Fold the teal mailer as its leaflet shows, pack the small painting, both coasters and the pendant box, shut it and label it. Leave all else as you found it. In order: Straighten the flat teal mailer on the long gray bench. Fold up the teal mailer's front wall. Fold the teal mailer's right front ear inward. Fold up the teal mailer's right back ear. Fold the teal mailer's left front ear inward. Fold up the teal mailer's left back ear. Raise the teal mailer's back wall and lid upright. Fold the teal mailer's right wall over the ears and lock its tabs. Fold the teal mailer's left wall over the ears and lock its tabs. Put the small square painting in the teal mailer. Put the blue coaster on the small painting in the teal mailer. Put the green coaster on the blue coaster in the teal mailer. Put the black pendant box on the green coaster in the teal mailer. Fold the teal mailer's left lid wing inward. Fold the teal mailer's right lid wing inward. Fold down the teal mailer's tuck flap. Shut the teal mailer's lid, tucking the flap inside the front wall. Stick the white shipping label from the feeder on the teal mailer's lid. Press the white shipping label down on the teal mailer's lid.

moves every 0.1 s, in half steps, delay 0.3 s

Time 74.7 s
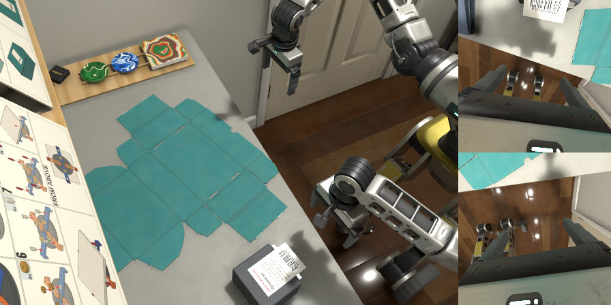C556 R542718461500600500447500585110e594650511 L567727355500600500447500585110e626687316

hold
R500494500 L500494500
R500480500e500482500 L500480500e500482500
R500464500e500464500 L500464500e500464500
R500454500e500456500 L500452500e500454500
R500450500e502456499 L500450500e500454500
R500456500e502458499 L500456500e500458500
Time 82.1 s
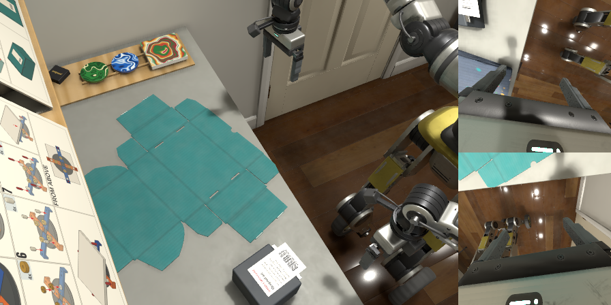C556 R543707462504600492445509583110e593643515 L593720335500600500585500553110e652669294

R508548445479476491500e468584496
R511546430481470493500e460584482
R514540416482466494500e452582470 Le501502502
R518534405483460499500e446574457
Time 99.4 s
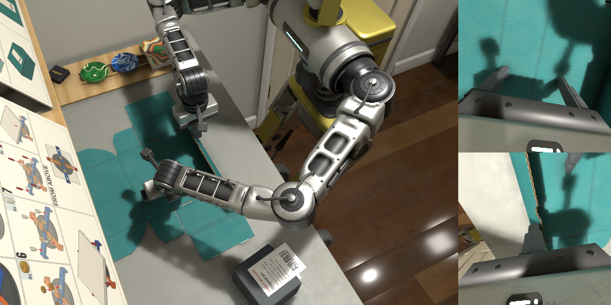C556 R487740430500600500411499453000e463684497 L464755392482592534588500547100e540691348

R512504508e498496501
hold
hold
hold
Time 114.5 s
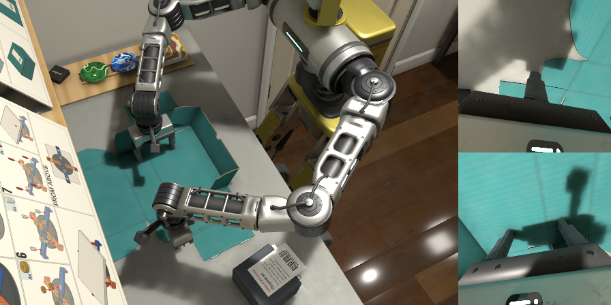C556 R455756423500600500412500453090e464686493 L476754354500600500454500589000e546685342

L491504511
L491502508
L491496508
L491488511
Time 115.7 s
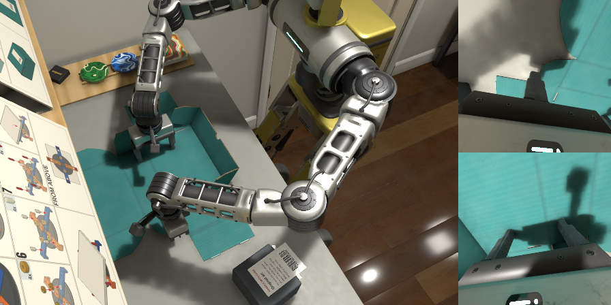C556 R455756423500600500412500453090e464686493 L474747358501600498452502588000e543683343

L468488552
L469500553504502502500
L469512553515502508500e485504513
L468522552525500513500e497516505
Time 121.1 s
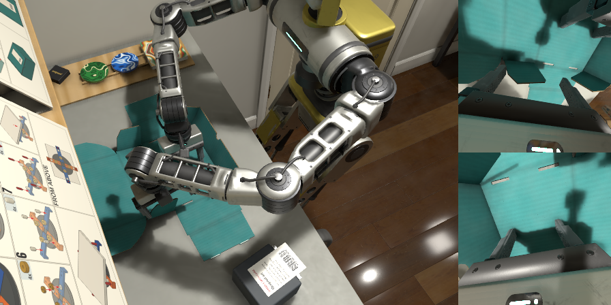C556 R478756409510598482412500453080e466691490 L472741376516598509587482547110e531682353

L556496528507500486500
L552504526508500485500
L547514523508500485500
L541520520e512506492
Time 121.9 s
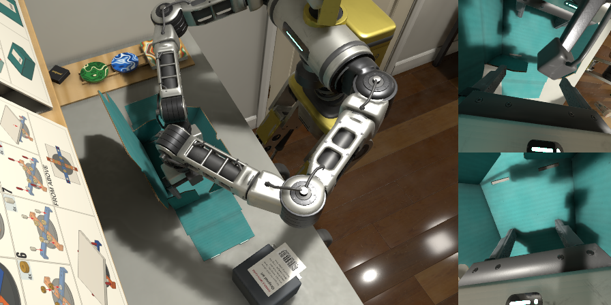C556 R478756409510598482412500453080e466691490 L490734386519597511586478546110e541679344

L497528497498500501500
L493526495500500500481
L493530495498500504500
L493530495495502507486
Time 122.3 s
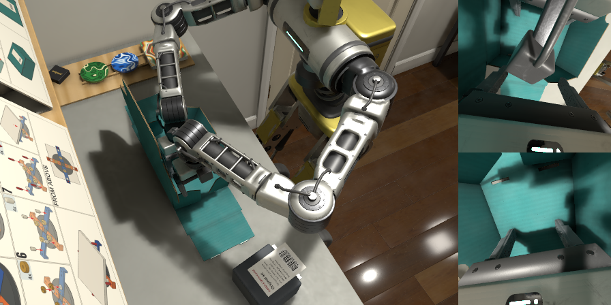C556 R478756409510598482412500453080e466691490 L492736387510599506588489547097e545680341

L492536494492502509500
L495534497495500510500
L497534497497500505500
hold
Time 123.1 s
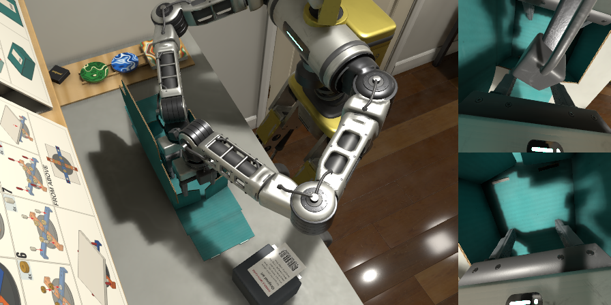C556 R478756409510598482412500453080e466691490 L489738385497600499588503547065e546680341

R497478505502520499460
R493438514504538499460
R489408518506544498460e485446519
R488410526507546496466
R478428545507546496500
R467448569506546498500
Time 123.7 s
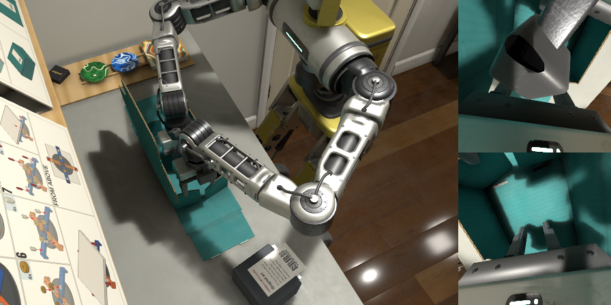C556 R478749411507598482406501466034e465688492 L489738385497600499588503547066e546680341

R457468582506546498500
R454482585507544496500
R449494584509544498500
R445502583509544498500
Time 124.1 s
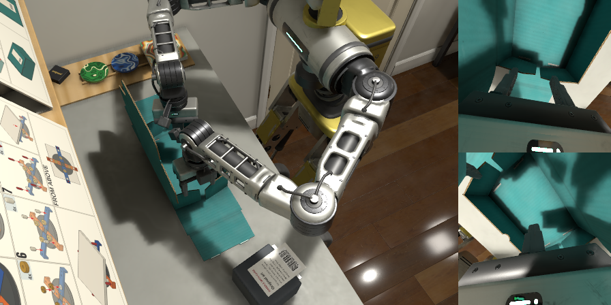C556 R474733421503599485400503501000e462679501 L489738385497600499588503547066e546680341

R445506583507546496500e512488569
R445510583507546496500
R443516581507544499500
R442526577507544499500
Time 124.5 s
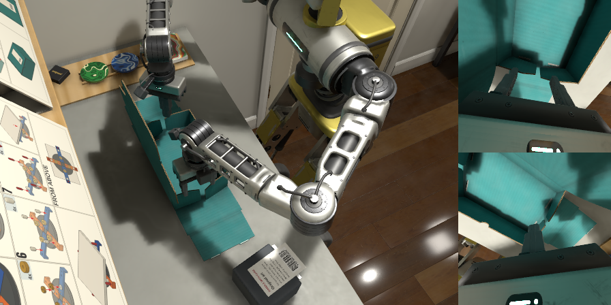C556 R463730440500599489406504535000e463677518 L489738385497600499588503547066e546680341

R443538571507546496500
R443550566507546496500
R445556561507544499500
R448560559507542499500
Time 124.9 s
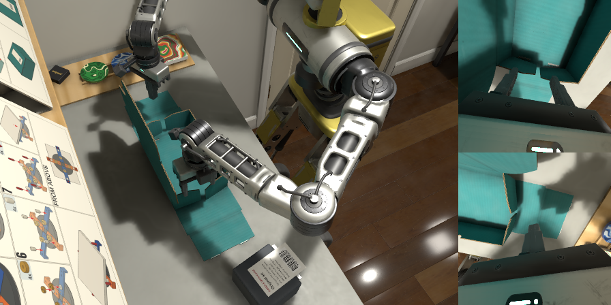C556 R452733459499600494424503565000e467676532 L489738385497600499588503547066e546681341

R455570549504526499500
R466576535e504518502
R480560517
R493536501
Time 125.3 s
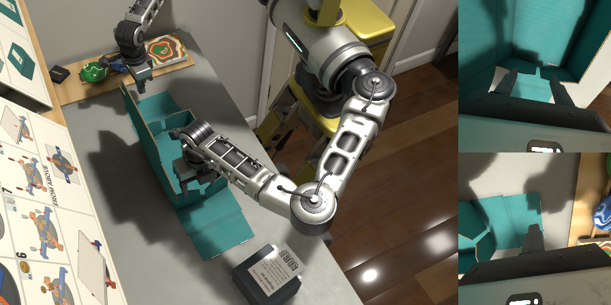C556 R440744473500600499450501587000e470680538 L489738385497600499588503547066e546681341

R505518488
R509506479
R508506482
R505504485
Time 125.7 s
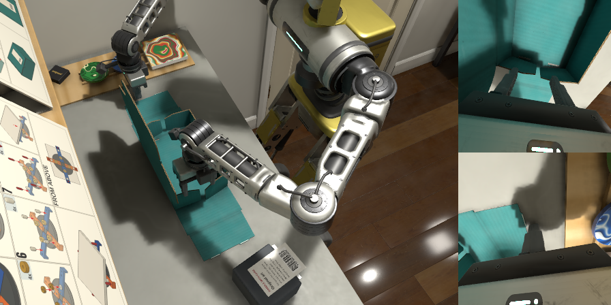C556 R436757478500600500453500588000e471683538 L489738385497600499588503547066e546680341

R505498485
R507490483
R508478482
R509470479
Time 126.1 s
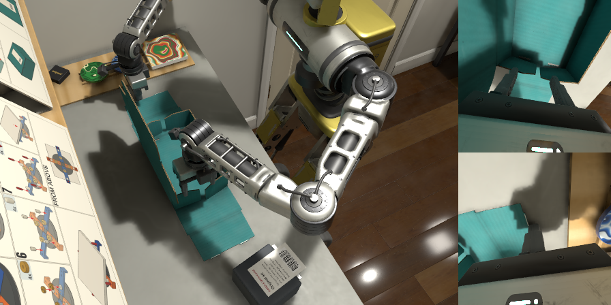C556 R436757477499600501453499589000e470684537 L489738385497600499588503547066e546680341

R512462471
R517456464
R522454452
R522458455
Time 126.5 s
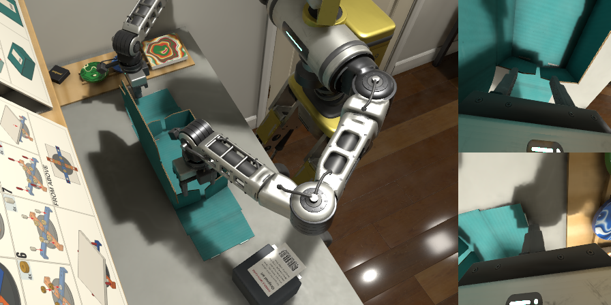C556 R437753476499600502454498589000e470683537 L489738385497600499588503547066e546680341

R525474449
R526494445e484496461
R525510446
R522522455
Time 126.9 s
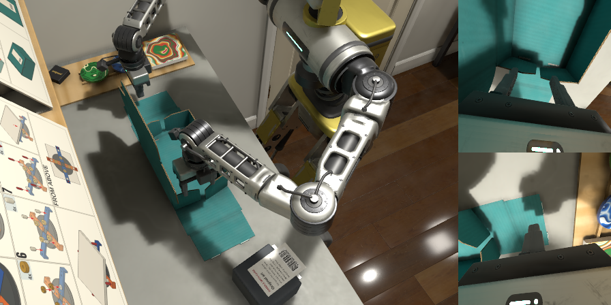C556 R441743468500600500453500588000e468680534 L489738385497600499588503547066e546680341

R509538479
R492552509
R474552544
R461544565500500500520
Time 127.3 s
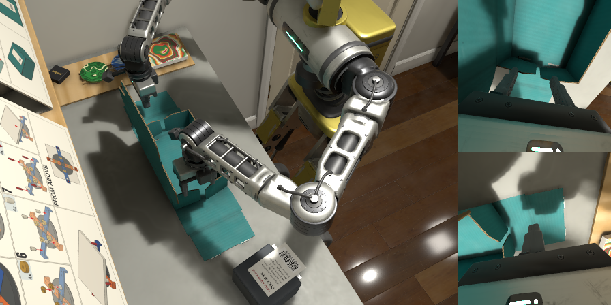C556 R447744457500600500453500588000e465681526 L489738385497600499588503547066e546680341

R466534556
R479526534500500500540
R491516514502500499540
R494514508503502500533
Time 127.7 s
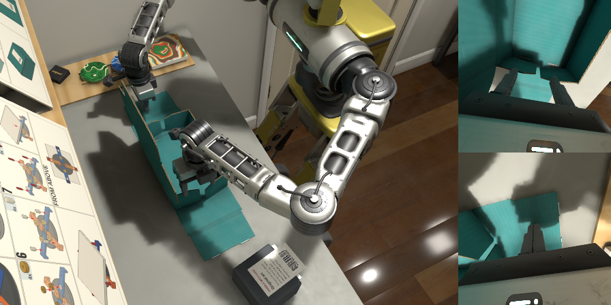C556 R443754465500600500453500588015e467685531 L489738385497600499588503547066e546680341

R500512500
R508512482
R510510481
hold
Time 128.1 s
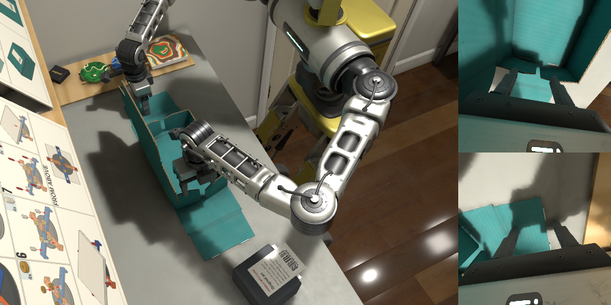C556 R440756470499600500454500589079e469685533 L489738385497600499588503547066e546680341

R506502489
R505492488e496490495
R502476490
R504464489
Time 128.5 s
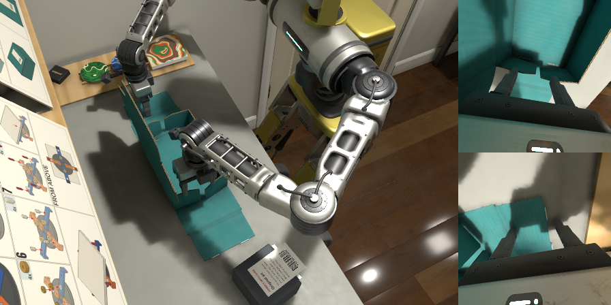C556 R440756468499600499453500589078e468685533 L489738385497600499588503547066e546680341

R505460485
R506458479
R512458471
R516462467
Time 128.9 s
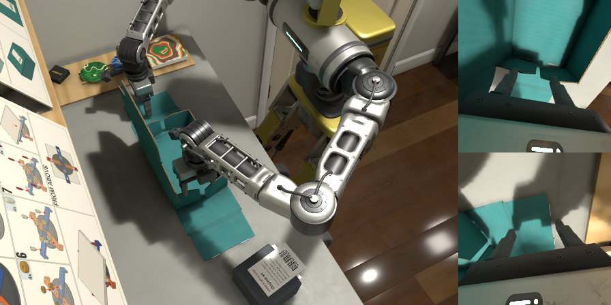C556 R442751466500600500453500588080e468683532 L489738385497600499588503547066e546680341

R517468464
R518476460
R519484457
R518490460497500497500
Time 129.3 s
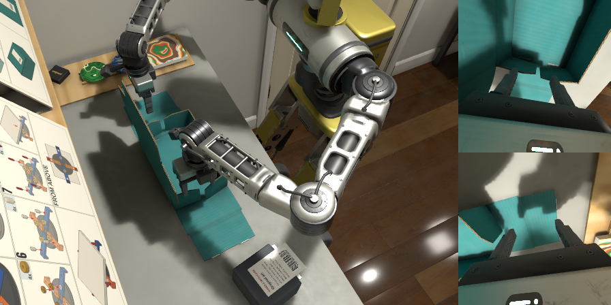C556 R445742461499600500453500589080e466680529 L489738385497600499588503547066e546680341

R512488471480500499500e503496513
R507484481462502502500
R507490481456504507500
R512502471458506510494
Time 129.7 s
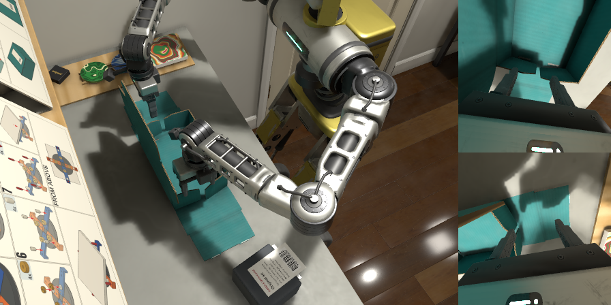C556 R449737452500600499453501588080e464679523 L489738385497600499588503547066e546680341

R517506461460508511500
R520508456462508514488
R522506455472508516500
R522506455486510520500
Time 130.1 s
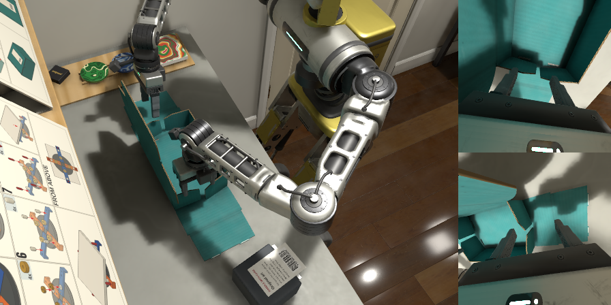C556 R452735447495595470455525586074e468681534 L489738385497600499588503547066e546680341

R520512459504506520500
R513520470523502520500
R506534482530500519500e475502429
R500544494530500516497e483506438
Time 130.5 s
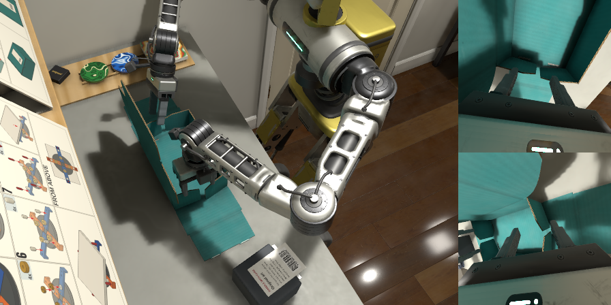C556 R457736438480585451456537582062e470686536 L489738385497600499588503547066e546680341

R497532500519502510500
hold
hold
hold
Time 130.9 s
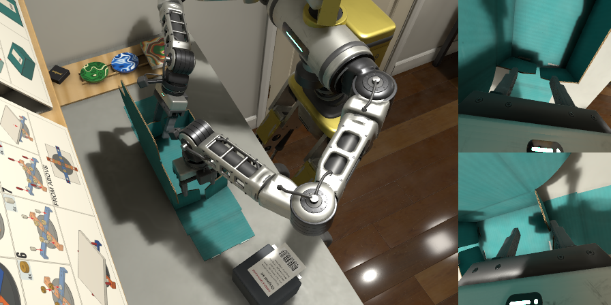C556 R459743434467589468453514587061e465688522 L489738385497600499588503547066e546680341

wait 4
R499500498
hold
hold
hold
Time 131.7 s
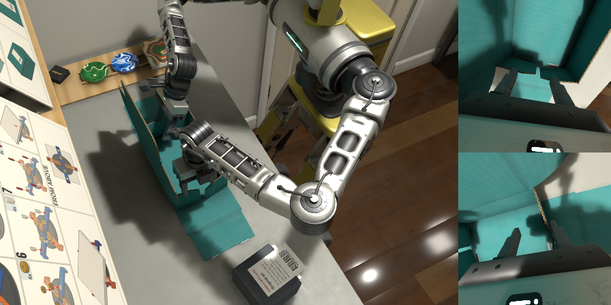C556 R459744434466589471454511588059e465688520 L489738385497600499588503547066e546680341

R496458501506498495460
R492414507512498487460
R486404520514498485460
R480418541514500485480
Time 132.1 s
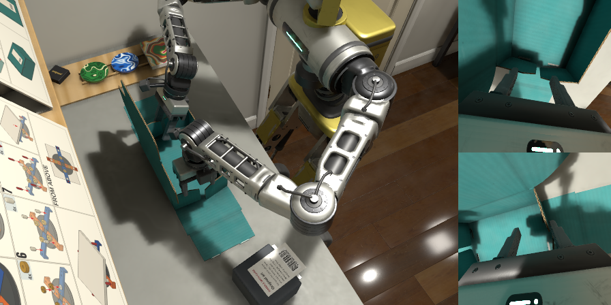C556 R459743434466590472454511588059e465688520 L489738385497600499588503547066e546680341

R473448566512500484500
R466482586512498484500e518478564
R459522586514498485500e521492564
R455554576514500485500
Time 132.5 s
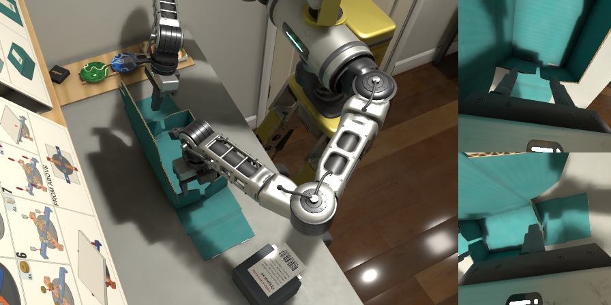C556 R456723441476595480454507588000e464678522 L488738385497600499588503547066e546680341

R454570569514500485500
R453572568514500485500
R454572566514498485500
R456574565512498487500
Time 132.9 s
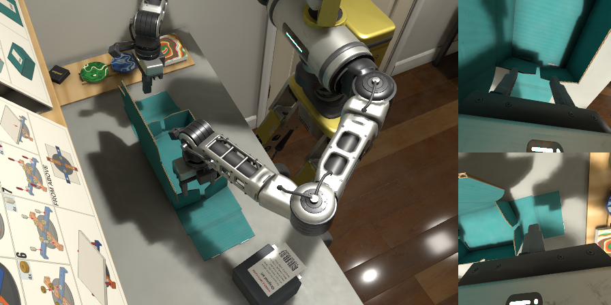C556 R448729459488599489454504589000e468676535 L489738385497600499588503547066e546681341

R462582554509500489500
R470584539506500495500
R485564519
R496538501e498508491
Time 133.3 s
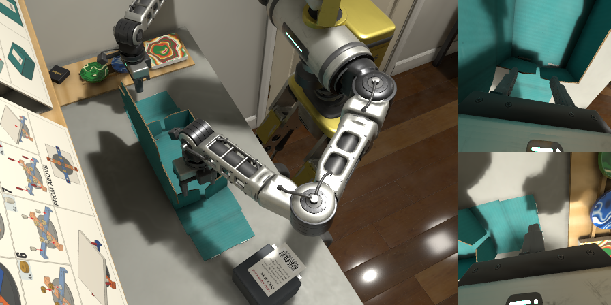C556 R438745474498600498453501588000e471681539 L488738385497600499588503547066e546681341

R504518486e494500487
R507506481
R508504482
R504502489
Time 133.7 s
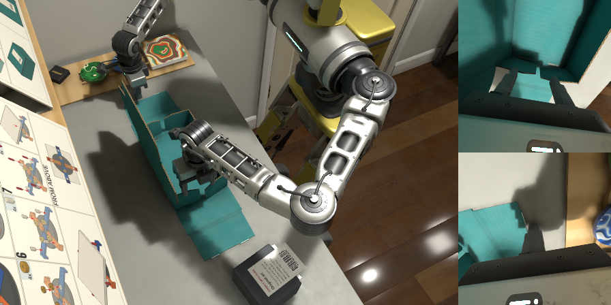C556 R436757478500600500453500588000e471685538 L488738385497600499588503547066e546680341

R504496489
R504488489
R504478486
R507470483
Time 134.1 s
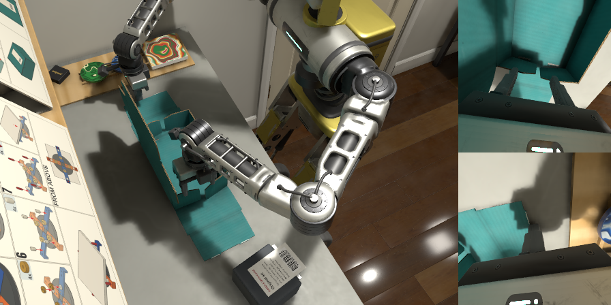C556 R437757476499600500453499588000e470685537 L489738385497600499588503547066e546680341

R510462475
R515456468
R522454455
R528458444
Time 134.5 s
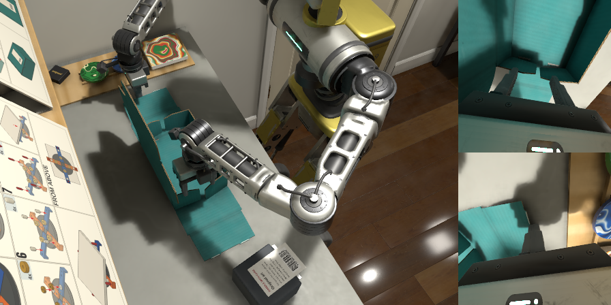C556 R437752475499600501453499588000e470684537 L489738385497600499588503547066e546680341

R533478431
R535502430
R530514440
R523522451
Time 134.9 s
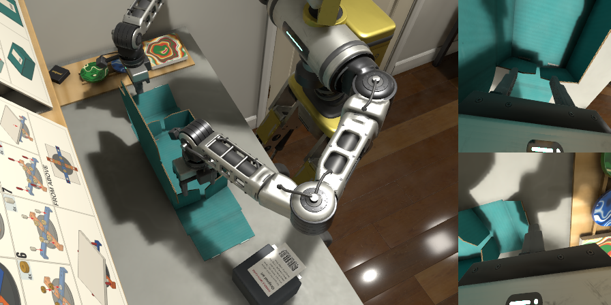C556 R441741468499600501453499588000e468681535 L489738385497600499588503547066e546680341

R509540477e496512480
R492552509
R474552544
R464546566500500500520
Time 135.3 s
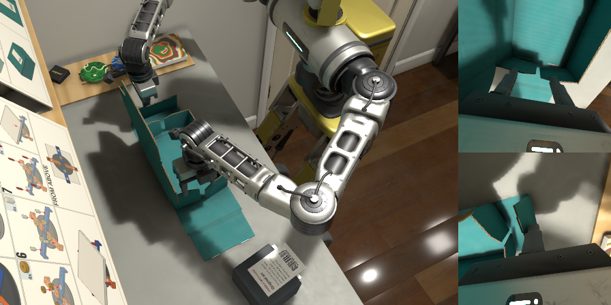C556 R447745456500600500453500588000e466683526 L489738385497600499588503547066e546680341

R466536556
R479526534500500500540
R489514512502500499540
R497506500502500499531
